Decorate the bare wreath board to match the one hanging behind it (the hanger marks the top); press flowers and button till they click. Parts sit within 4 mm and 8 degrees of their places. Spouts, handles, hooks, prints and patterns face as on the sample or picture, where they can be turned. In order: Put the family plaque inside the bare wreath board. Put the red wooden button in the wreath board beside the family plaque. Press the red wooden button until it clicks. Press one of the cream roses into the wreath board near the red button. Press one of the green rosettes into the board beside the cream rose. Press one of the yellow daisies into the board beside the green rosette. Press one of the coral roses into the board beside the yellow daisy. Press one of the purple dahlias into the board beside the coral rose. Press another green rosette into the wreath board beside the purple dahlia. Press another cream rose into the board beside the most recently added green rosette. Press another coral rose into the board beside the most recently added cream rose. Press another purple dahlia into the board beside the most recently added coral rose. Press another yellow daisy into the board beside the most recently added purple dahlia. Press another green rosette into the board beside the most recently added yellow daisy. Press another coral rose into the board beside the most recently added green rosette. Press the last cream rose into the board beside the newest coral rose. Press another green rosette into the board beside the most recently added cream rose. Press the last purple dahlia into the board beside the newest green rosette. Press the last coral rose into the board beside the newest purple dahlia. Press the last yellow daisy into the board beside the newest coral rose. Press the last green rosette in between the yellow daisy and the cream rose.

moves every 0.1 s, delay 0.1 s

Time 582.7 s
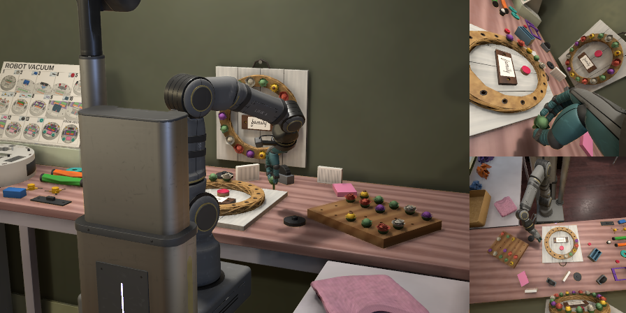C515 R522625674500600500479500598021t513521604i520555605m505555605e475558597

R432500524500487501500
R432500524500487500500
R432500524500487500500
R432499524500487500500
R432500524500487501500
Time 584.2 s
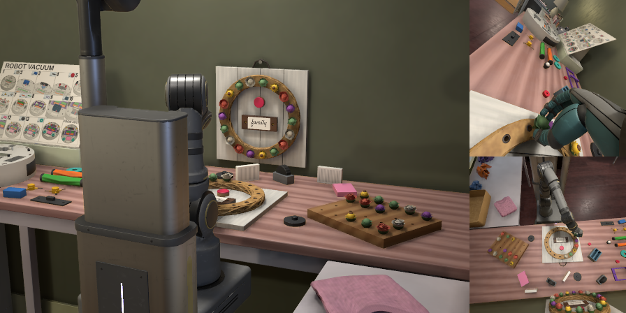C515 R457632697500600499439500579022t513520604i520556605m505555605e475558605

hold
hold
R500504500t500521494i499491497m500490496
R500509500t501523493i499490497
R500515500
R500518501i498490497m499489496
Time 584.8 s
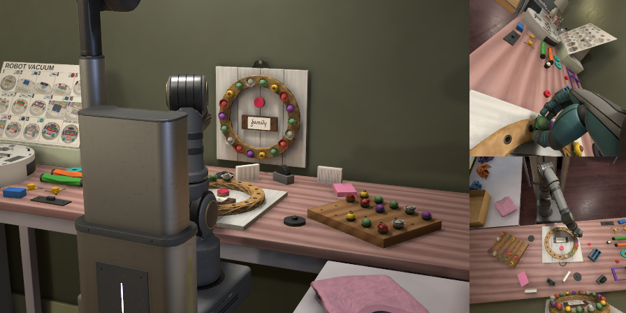C515 R457634697500600500438500579025t512519604i521556605m506556605e476558606

R501518500
R501515500
R501510500
hold
hold
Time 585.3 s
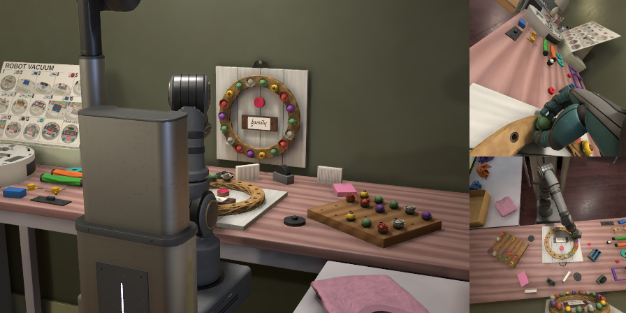C515 R457639697500600500439500579025t511519604i520557605m505557605e477558608

hold
R500502500t502518495i499492498m500491497
R500498500t501506499i500497499m500497499
R501490500500501500500t500499500i500501500m500501500
R504482498500503500500t500499500m500501500
R516474493500507500500t500499500i500502500m500502500
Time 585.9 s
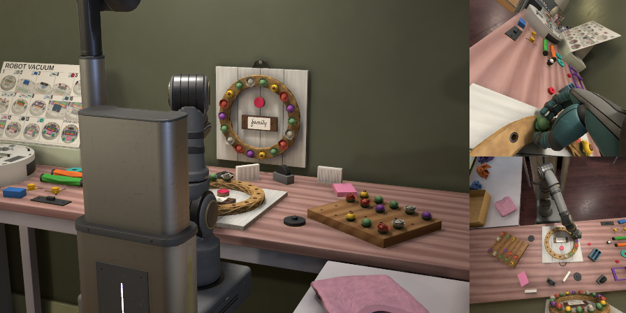C515 R457637697500600500439500579029t511517604i521558605m505558606e476558606

R531471486500511500500t500498500i500502500m500502500
R548478478500514500500t500495500i500506500m500507500
R559488473500515500500t501491500i500510500m500511500
R565495470500515500500t501493500i499509500
R568499469499515500500t501496500
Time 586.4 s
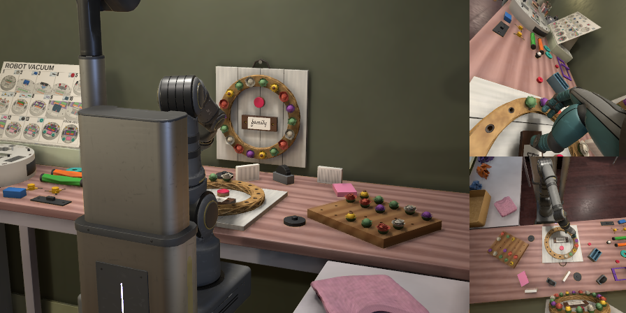C515 R474629689499600500454499589046t512510604i521567605m505568606e472558595

R569500468499516500500
R569500468499516500500
R569500468500516499500t501500500
R569500468500515499500e496500500
R569500468499515499500
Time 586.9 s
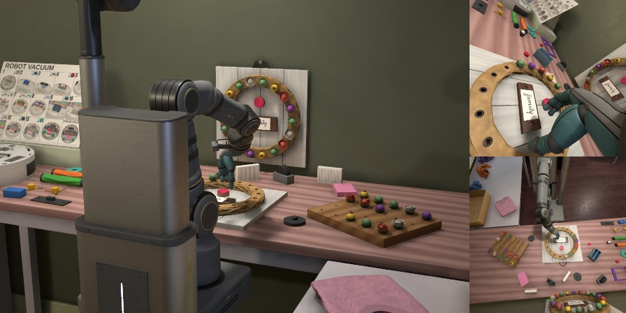C515 R502629676500600501474499597049t513508604i520569605m505570606e469558590

R569500468499516500500
R569500468499516500500
R569500469500516500500
R569500469500516499500
R569500469500516499500
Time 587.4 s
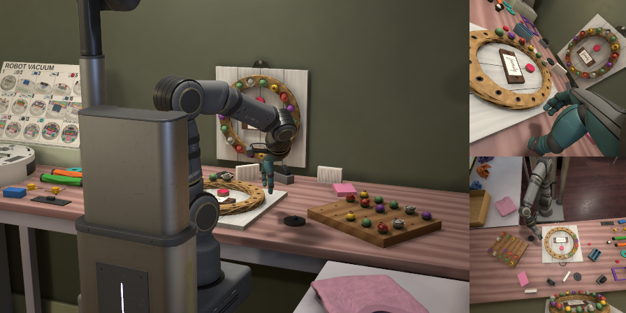C515 R529629663499600500496500600049t513509604i520569605m505570606e473558594

R569500468499516499500
R568500468499515500500
R568500468499515500500
R569501468500516499500
R569501468500516499500
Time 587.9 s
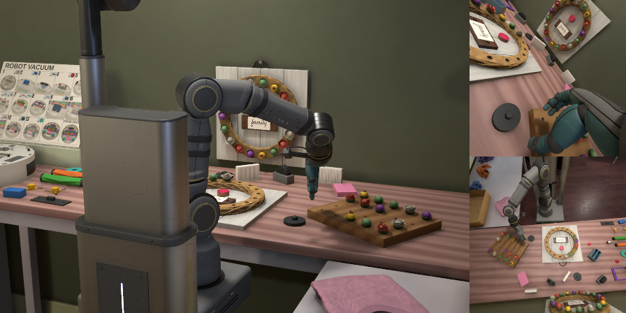C515 R556629650499600500517500598049t513509604i520569605m505570606e485558601

R569500469500516499500
R568500469500516499500
R568500469500516499500
R568500468500516499500
R567502469500516500500
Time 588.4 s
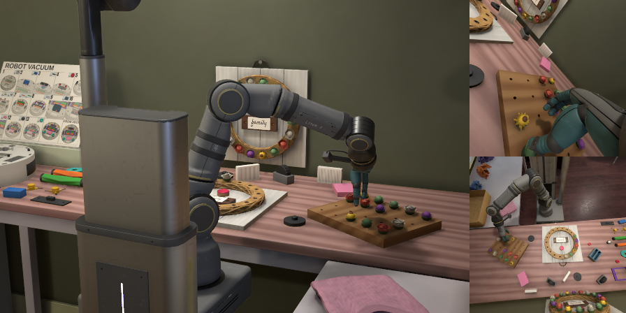C515 R584629637500600500539500592049t513509604i520569605m505570606e501563608

R558509473500516500500
R546518479499515499500
R528520488500511499500
R515518494500507499500
R505511498
